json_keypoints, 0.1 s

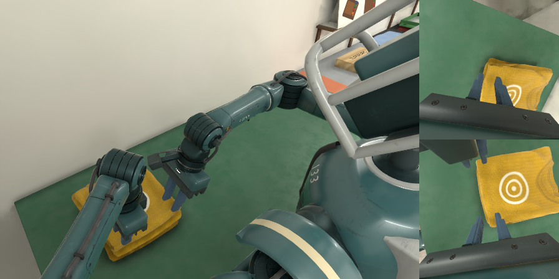R 375 200 110, 19 34 -92, 98 0 20, 26. L 373 329 109, 20 12 -97, 98 -1 20, 26. Base. Camera -24 410 638, 61 -50 -62, -65 -76 -1
{"right": {"points": [352.7, 158.6, 220.4, 352.1, 199.7, 105.3, 397.6, 199.7, 114.5]}, "left": {"points": [349.0, 315.0, 225.4, 395.4, 329.2, 113.4, 350.8, 329.8, 104.2]}, "base": [0.0, 0.0, 0.000]}

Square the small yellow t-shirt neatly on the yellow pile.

{"right": {"points": [353.3, 158.6, 221.5, 352.5, 199.9, 106.5, 398.0, 199.8, 115.5]}, "left": {"points": [350.0, 315.5, 226.8, 395.4, 329.6, 114.3, 350.7, 330.0, 105.5]}}
